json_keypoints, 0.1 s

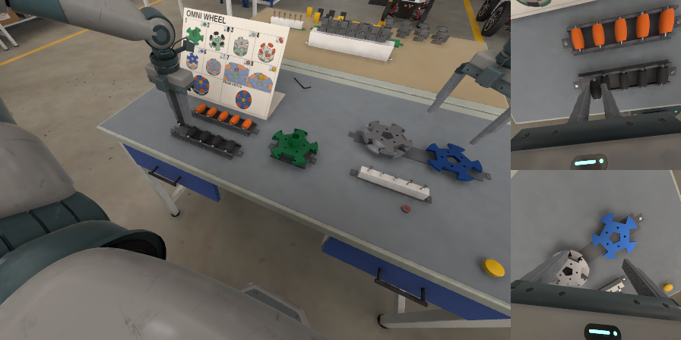R 777 -252 137, 0 0 -100, -70 -72 0, 128. L 513 500 75, 0 4 -100, -2 -100 -4, 25. Base. Camera 122 36 524, 54 27 -80, 45 -89 0
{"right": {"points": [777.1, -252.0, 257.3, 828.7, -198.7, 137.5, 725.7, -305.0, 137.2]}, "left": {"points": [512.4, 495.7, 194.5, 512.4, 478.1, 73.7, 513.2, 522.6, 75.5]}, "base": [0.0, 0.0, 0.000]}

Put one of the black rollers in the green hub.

{"right": {"points": [777.3, -252.5, 257.0, 828.9, -199.1, 137.2, 725.9, -305.3, 136.8]}, "left": {"points": [521.0, 423.5, 224.7, 520.9, 425.0, 104.2, 522.3, 445.2, 106.2]}, "base": [-0.1, 0.1, 0.001]}
